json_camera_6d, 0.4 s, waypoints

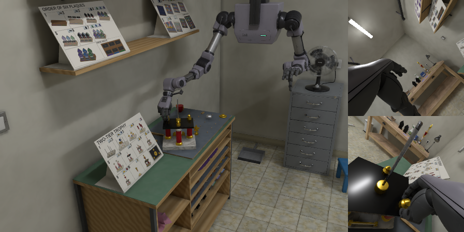R -41 12 2057, 5 92 39, -37 38 -85, 20, tips 14 30 124, 22 65 125, 5 64 125, -11 40 64, -27 37 59. L 640 -181 1803, -28 88 -38, 51 48 72, 96, tips 15 12 123, 26 -105 124, 5 -106 125, -16 -106 122, -40 -102 103. Base. Camera 975, -4 -92 -38
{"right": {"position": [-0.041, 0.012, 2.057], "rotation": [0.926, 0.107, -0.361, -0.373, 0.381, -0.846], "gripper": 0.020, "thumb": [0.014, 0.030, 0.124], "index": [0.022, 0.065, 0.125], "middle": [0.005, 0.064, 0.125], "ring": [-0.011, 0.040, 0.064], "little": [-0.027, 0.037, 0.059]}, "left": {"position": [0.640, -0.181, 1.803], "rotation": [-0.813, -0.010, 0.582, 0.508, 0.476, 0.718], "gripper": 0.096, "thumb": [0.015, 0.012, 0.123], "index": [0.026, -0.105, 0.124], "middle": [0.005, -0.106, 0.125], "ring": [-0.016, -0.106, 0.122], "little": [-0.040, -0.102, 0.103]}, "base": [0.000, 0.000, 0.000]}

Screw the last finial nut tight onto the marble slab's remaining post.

{"right": {"position": [-0.043, 0.013, 2.056], "rotation": [0.321, 0.348, -0.881, -0.946, 0.165, -0.280], "gripper": 0.004, "thumb": [0.016, 0.047, 0.118], "index": [0.022, 0.055, 0.122], "middle": [0.005, 0.056, 0.121], "ring": [-0.011, 0.040, 0.062], "little": [-0.027, 0.037, 0.056]}, "left": {"position": [0.640, -0.181, 1.803], "rotation": [-0.813, -0.010, 0.582, 0.508, 0.476, 0.718], "gripper": 0.096, "thumb": [0.015, 0.012, 0.123], "index": [0.026, -0.105, 0.124], "middle": [0.005, -0.106, 0.125], "ring": [-0.016, -0.106, 0.122], "little": [-0.040, -0.102, 0.103]}, "base": [0.000, 0.000, 0.000]}
